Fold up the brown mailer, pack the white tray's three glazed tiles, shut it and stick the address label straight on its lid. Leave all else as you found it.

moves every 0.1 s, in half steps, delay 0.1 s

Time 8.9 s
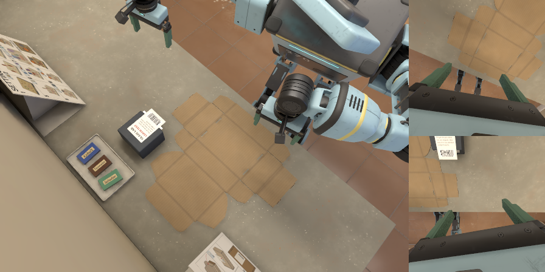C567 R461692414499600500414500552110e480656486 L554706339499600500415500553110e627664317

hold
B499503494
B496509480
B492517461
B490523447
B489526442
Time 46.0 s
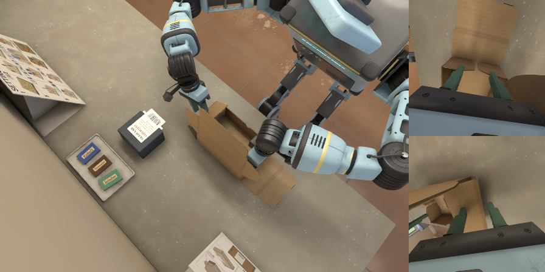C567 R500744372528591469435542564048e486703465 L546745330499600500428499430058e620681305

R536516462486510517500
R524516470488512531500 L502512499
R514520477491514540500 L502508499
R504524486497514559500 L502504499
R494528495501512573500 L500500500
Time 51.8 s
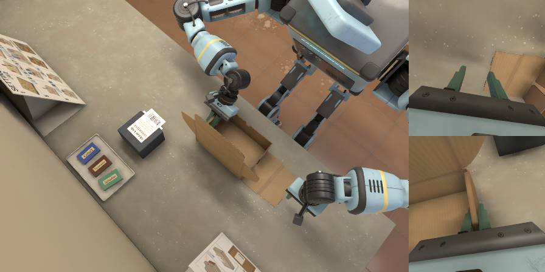C567 R505757365456578455428500569009e488708455 L577751295500600500430500572049e654687295

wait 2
R498512499497500503495 L507534504500496500500
R498510499497502503495 L515564508500494500500
R498510499499502502495 L511562507500496500500
L502540506
L494518506
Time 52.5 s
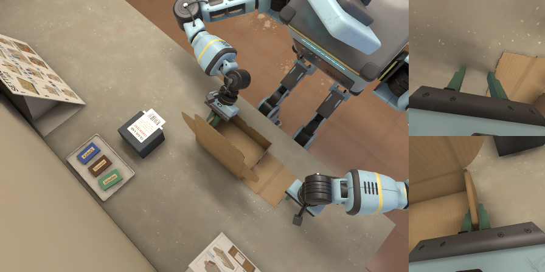C567 R505757365456578455428499569009e488708454 L579760296500600500428500570049e655691294

L490510509
L487510512
L484508515
R498510499496502501500 L489506512e490496501
L492500507
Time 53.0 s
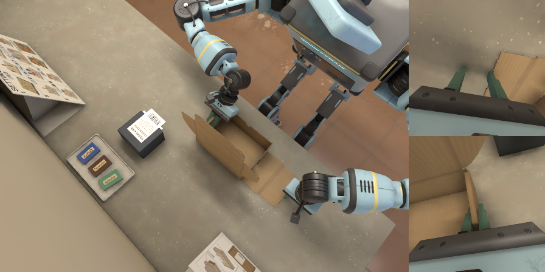C567 R505757365456578455428499569009e488708454 L578761297500600499428500569048e654692294

L492488507502500501500
L492472509503500503500
L491460511506502505500
L488456514506502505500
L484454515506500505500
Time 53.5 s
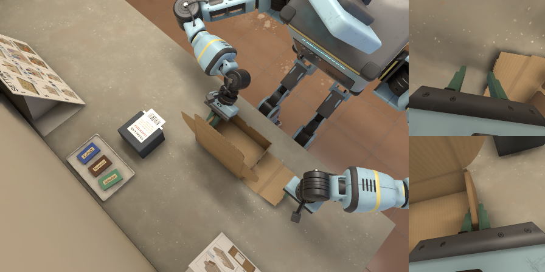C567 R504757365456578455428499569009e488708455 L577757298499600500428499569048e654689294

L481454518506500505500
L479458519506502505500
L479468521506502505500
L481478518
L481486518504500505500
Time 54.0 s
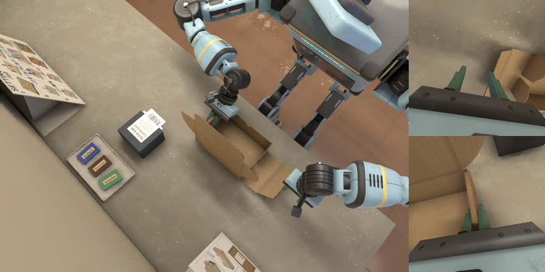C567 R504757365456578455428499569009e488708455 L573746301495600504428494569049e653686295

L479500521509500508500e498496501
L479514521512502511500e504510499
L482526516513502515500e508522498
L486536515515500514500
L484532515512500511500
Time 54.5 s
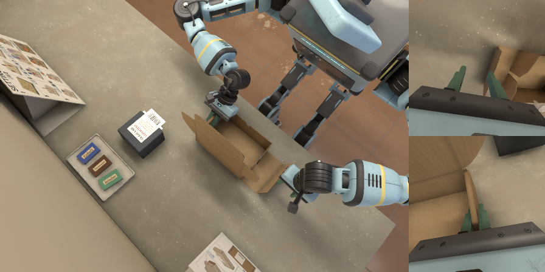C567 R504757365456578455428500569009e488708455 L569746306487598512429483568049e653687295

L485518513508500506500
L490506507503500503500
hold
hold
hold
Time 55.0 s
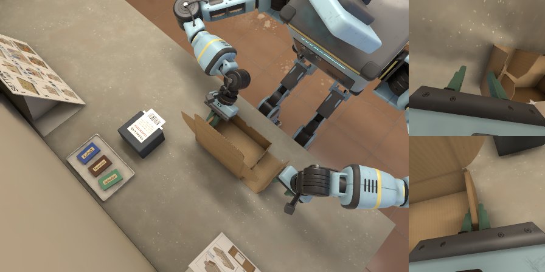C567 R504757365456578455428499569009e488708455 L566751309481597518431474567049e653691294

hold
L492490507502500501500
L482480516503500503500
L473474523504500505500
L467472529506500506500
L458474540509500510500
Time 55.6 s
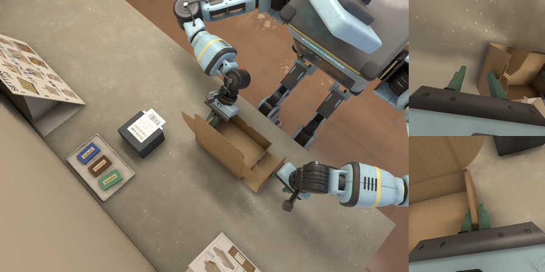C567 R504757365456578455428499569009e488708455 L563747312479596519431472567049e651690295

L448480549512500513500
L442494555512500517500e466510504
L441506554508498520500e472510504
L451512544496494516500
L458514534483490512500
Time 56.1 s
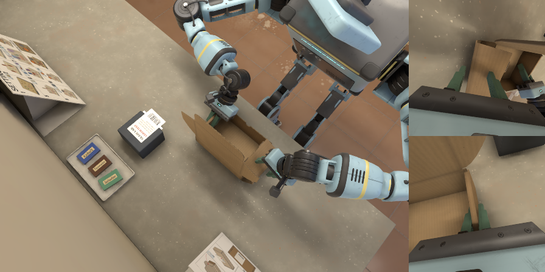C567 R504757365456578455428500569009e488708455 L549743324467590527435457563049e644691296

L470520524469488509500
L479522515459486508500
L489524504442488501500
L496528493427488495500
L504532480425490502500
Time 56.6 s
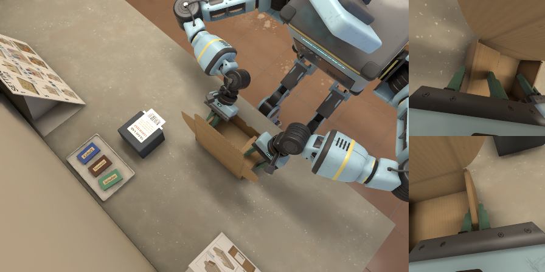C567 R504757365456578455428499569009e488708455 L542748330458591494431473568049e633686299

L515536473436494511500
L514528477463498509500
L505518488487498504460
L501510496498498499460
L501506496499500498460
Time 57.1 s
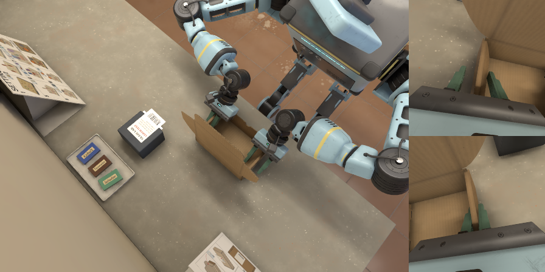C567 R504757365456578455428500569009e488708454 L543754327454576454428499570043e622686303

L505506490499498498470
L507506489499498496500
hold
L500510500
L500514500
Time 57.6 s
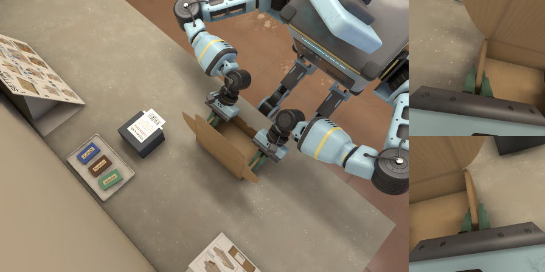C567 R505757365456578455428500570009e488708454 L544754327454576453428499569009e622686303

L500520500
hold
hold
R494508500497500503508 L500528500501500498508
L500536500
L500542500
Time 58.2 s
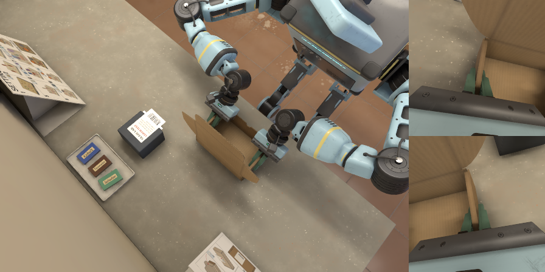C567 R505757365456578455428500570009e488708454 L544755327455576453428500569009e622686303

L499536498
L499536496e494514502
L497536497499500502510
L497538497497500503509
L498538494
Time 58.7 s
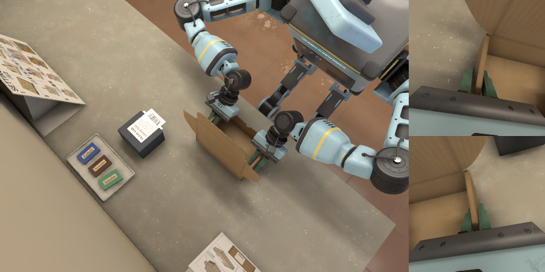C567 R505757365456578455428500570009e488708454 L544757327456578455428499570020e622687303

L498540494
hold
L498540492
R494510502496500501525
L498538492
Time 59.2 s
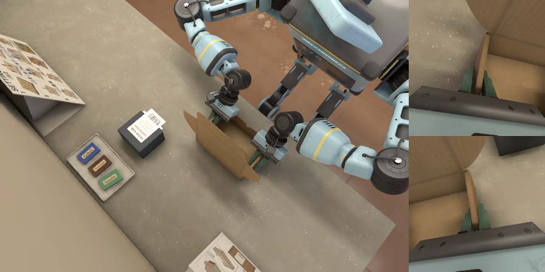C567 R505757365456578455428500570010e488708454 L544757327456579457428499570019e622687303

R494510502
hold
L498536492491498505515
L498522492
R496508501 L498508492
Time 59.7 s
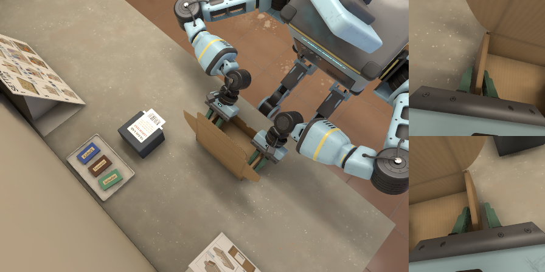C567 R505757365456577454428500570034e488708454 L544757328457579457429499570030e622687303

R497492503 L498488494
R497470505 L499468496
R502448506e495468504 L502446501
R509438510 L509436508
R513436515501500502500 L515434514
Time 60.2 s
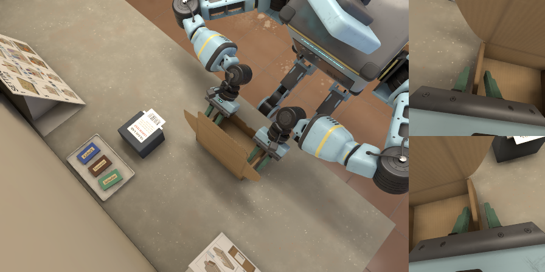C567 R505750366456577454428500570034e487705455 L544749328455577454428500569034e623683303

R508436520503496503521 L519434513
R474446537517480509500 L532442488
R435458555534462517500 L545452463
R416468561542452521500e497452587 L544464459e569476481
R414476560544448520500e503460579 L532474469e553482488
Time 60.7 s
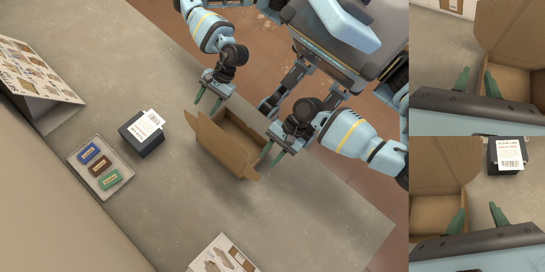C567 R498735376457580459417483553055e486695464 L553733324455576453428500569034e632674301

R415480557543448518500e506472567 L516488483e529490493
R418484554541450519500e508480552 L503498495
R416484555541450519500
R417486557543448518500
R418488559543448516500 L500500500
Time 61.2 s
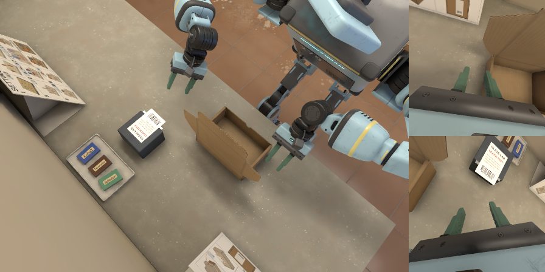C567 R475730391460587472410457498055e487687482 L556731321455576453428500569034e639672299

R415488557543450516500
R419490556542452514500
R425492550539456511500e506488513
R439492540532464509500
R453494531525474507500
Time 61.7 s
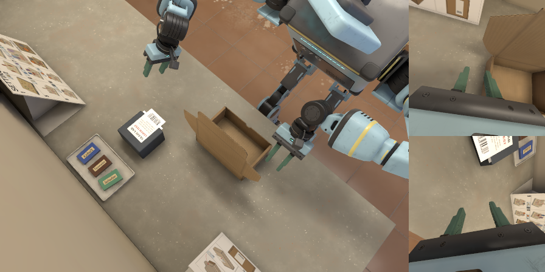C567 R454727406458590487427459445055e489685488 L556731321455576453428500569034e639672299

R474498518514486504500
hold
hold
R502500499500500500500
hold
R499500498 B500498503
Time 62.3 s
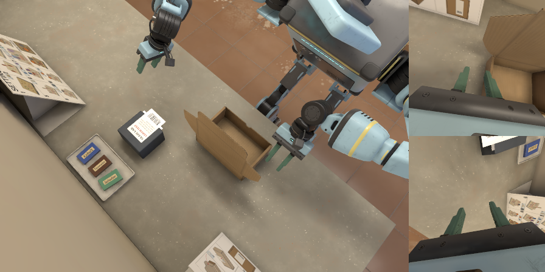C567 R450726410457590491434462435055e489685489 L556731321455576453428500569034e639672299

B499495507
B499491513
B499487518
B498483523
B498480528
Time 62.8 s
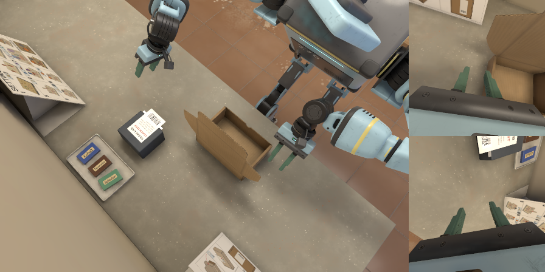C567 R448726405458590490436462433055e485685486 L558731322457576451425500566034e642672303

B498477532
B497474536
B497471540
B497468544
B497466546
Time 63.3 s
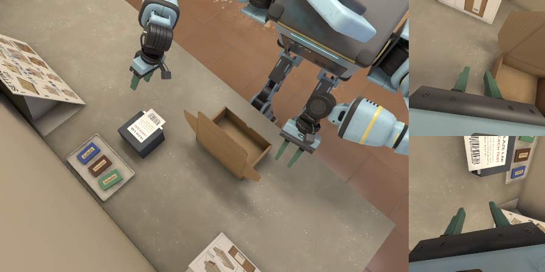C567 R445726392459590484446462425055e471685478 L565731324464576446417500555034e650672315

B497465548
B497463551
B497462553
B497462553
R500500500 B497461554
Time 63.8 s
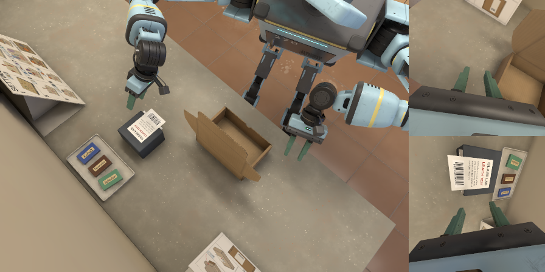C567 R443726372463590477461462416055e453685463 L573731329475576440408500539034e658672336

B497461554
B497461554
B497461553
B497463551
B497464550
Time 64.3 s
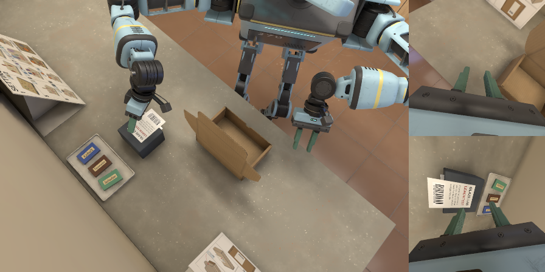C567 R444726352469590470479462410055e437685442 L581731335487576436402500520034e663672359

B497467547
B497469543
B498471540
B498474536
B498477531
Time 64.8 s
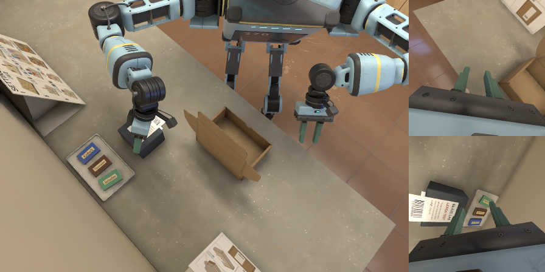C567 R449726335474590465494462408055e426685422 L587731341498576435400500503034e664672379

B498480527
B498484523
B498487518
B499491513
B499495508
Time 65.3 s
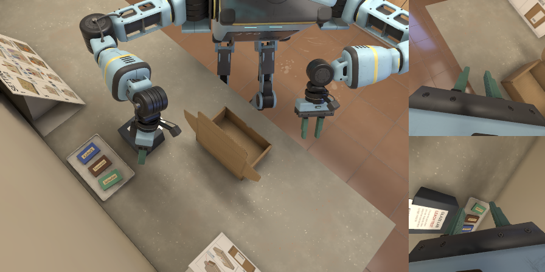C567 R453726327477590463502462407055e422685410 L590731345504576435400500494034e663672391

hold
hold
hold
hold
R477512494506488506500
